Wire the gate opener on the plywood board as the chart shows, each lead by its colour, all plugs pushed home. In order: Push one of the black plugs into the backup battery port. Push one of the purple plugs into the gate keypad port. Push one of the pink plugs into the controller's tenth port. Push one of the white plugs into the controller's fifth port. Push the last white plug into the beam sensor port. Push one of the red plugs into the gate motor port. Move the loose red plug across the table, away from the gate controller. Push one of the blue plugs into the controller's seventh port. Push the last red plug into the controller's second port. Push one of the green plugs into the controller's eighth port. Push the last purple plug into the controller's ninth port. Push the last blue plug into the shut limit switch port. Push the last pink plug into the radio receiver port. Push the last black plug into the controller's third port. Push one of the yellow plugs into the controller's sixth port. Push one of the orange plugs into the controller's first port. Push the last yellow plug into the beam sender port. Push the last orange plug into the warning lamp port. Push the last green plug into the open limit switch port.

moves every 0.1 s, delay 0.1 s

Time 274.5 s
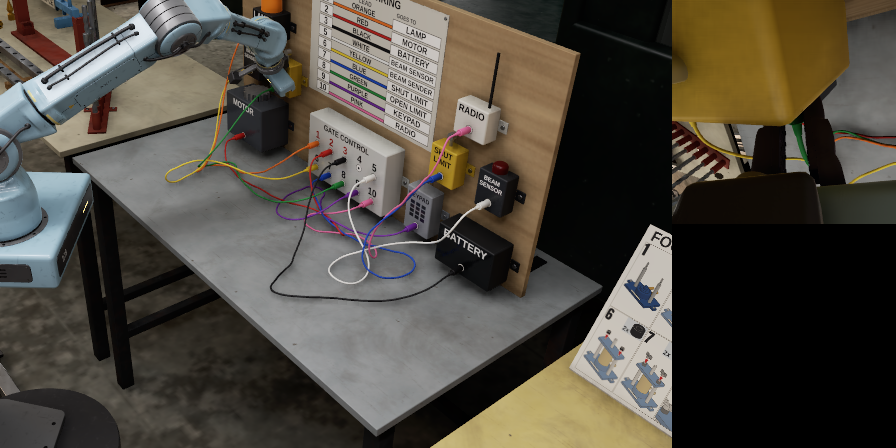C532 R474696715509583556558541430012e428628622

R501501501
R500501500
hold
hold
R500501500500500500512
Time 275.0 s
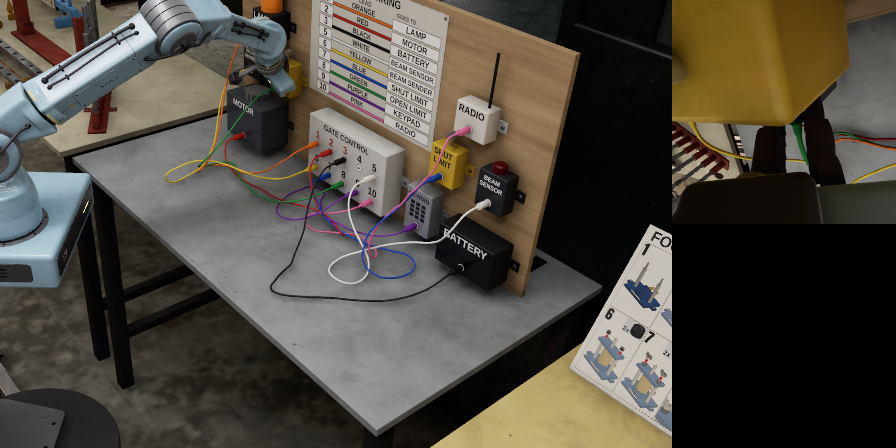C532 R474696715510582556559541430012e428627622

hold
hold
hold
R500500499
R498495495
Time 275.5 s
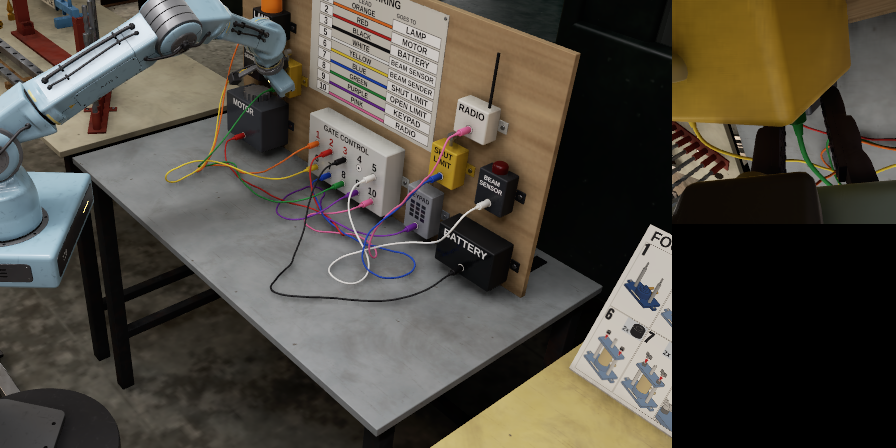C532 R474696715510582556559541430024e428627622

R495488488
R492480475499500500500
R490476463498499499500
R493476453495497497500
R496478447492496496500
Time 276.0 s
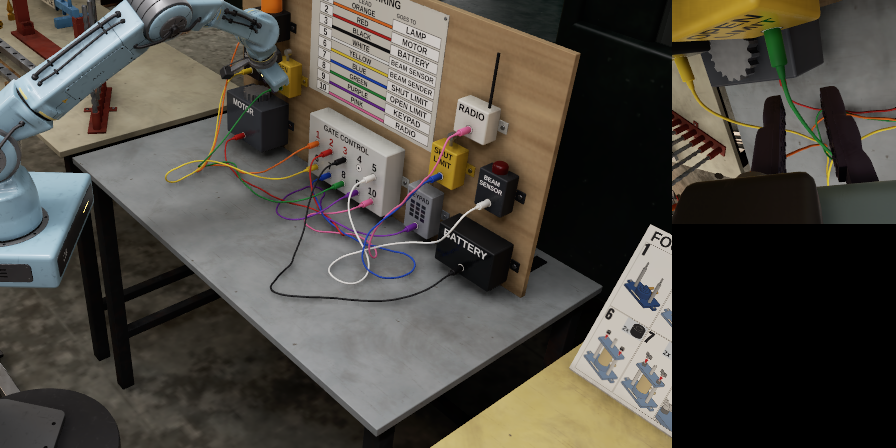C532 R470686699511584553561537429024e423613609

R498481445490495496500
R498482445490494495500
R498482445490494495500e481474469
R499481444490495494500e479476470
R499481443489495494500
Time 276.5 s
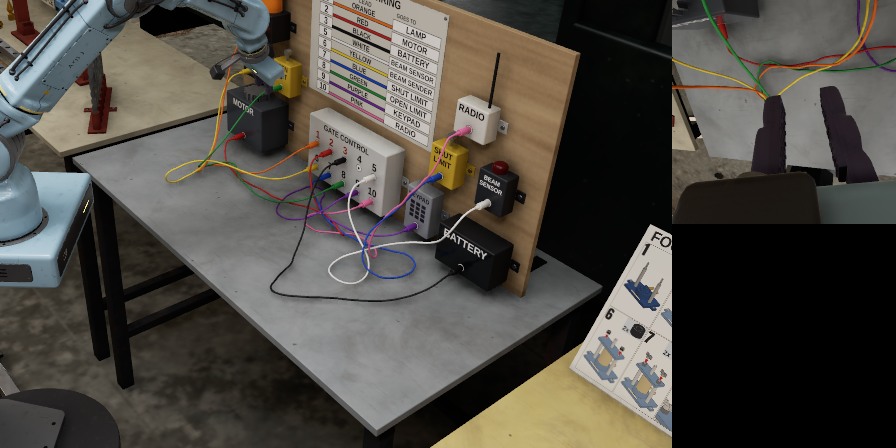C532 R468676669516591538570517430024e412597592

R499482443489495494500
R500482444490495494500
R500483444490495494506
R500484443490496494500
R500485444491496494500
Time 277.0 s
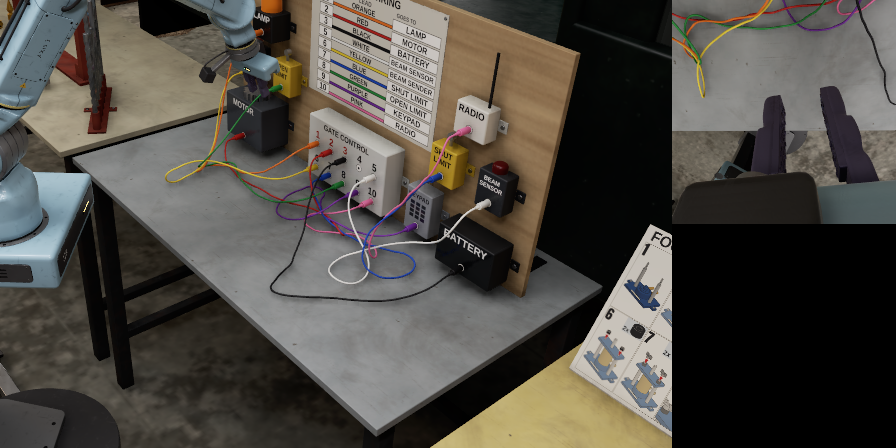C532 R467667638524595522576496435030e396586580

R501488447493497495500
R501492452495498497500
R502499468497499499500
R502505483
R502504494
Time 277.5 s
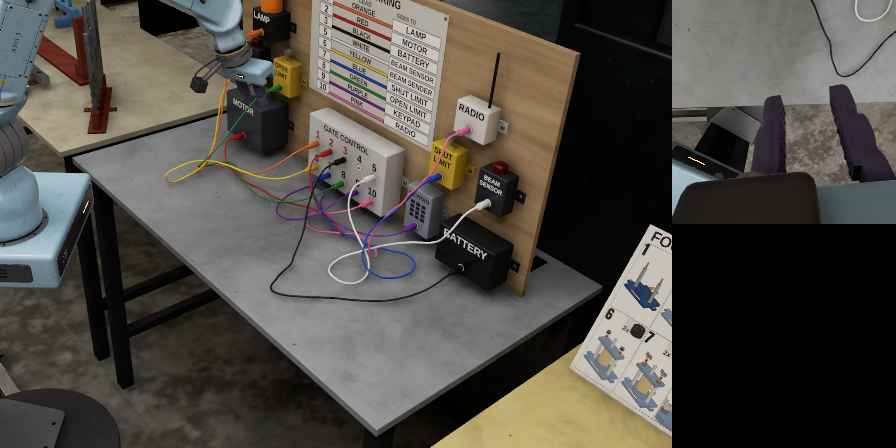C532 R467664617528595515578487438030e388582574

hold
R500500500
hold
hold
hold
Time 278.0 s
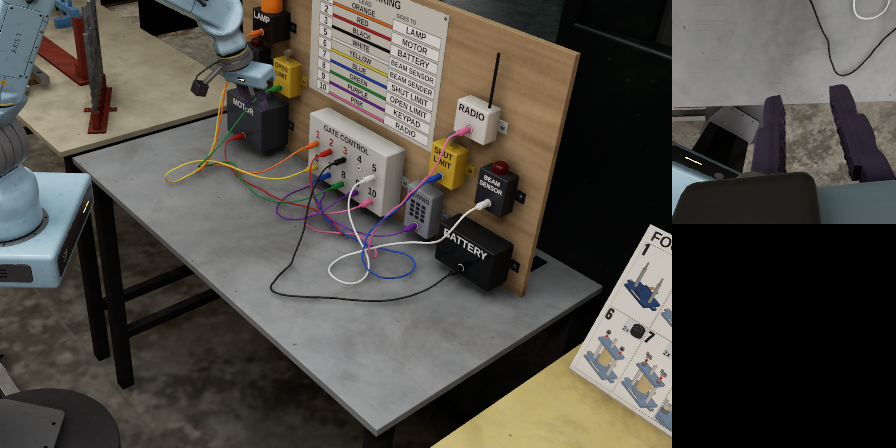C532 R467664616528595515578487438030e388582574

hold
hold
hold
hold
hold
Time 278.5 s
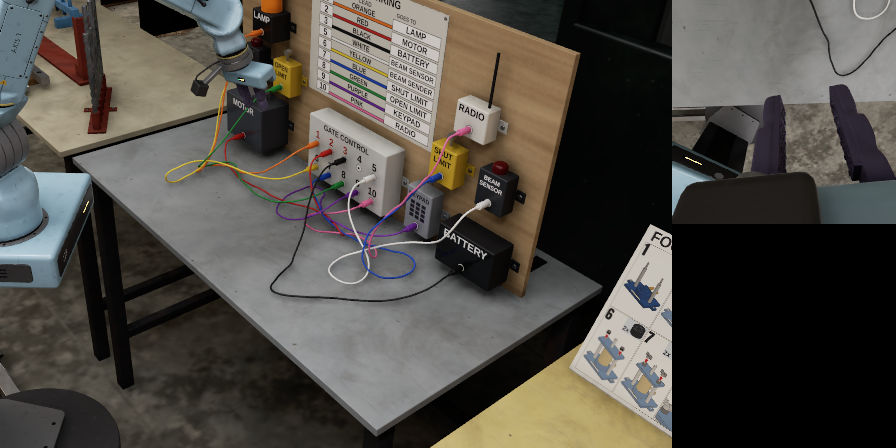C532 R467664616528595515578487438030e388582574

done
